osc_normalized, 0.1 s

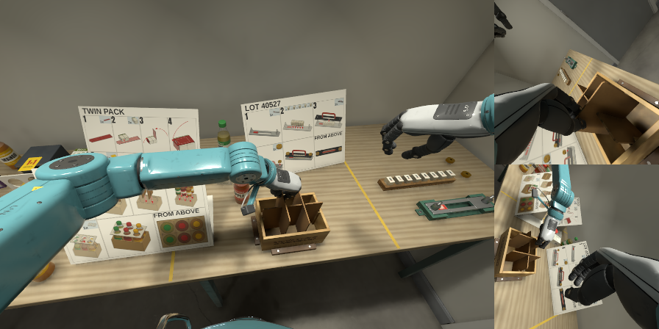R 405 -305 369, 30 -16 -94, 61 79 6, 14, tips 15 32 125, 24 61 125, 7 61 126. L 442 -100 158, 28 -1 -96, -11 99 -4, 0, tips 15 -41 124, 24 -54 126, 7 -55 125. Base. Head 0 48. Camera 112 0 648, 67 0 -74, 0 -100 0

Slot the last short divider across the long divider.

[0.000, 0.000, 0.000, 0.000, 0.000, 0.000, 0.70, 0.000, 0.000, 0.000, 0.000, 0.000, 0.000, 0.000, 0.000, 0.000, 0.000, 0.000, -0.047, 0.000, 0.000, 0.000, 1.00, 0.000, 0.000, 0.000, 0.000, 0.000, 0.000, 0.000, 0.000, 0.000, 0.000, 0.000, 0.000, 0.000, 0.000]
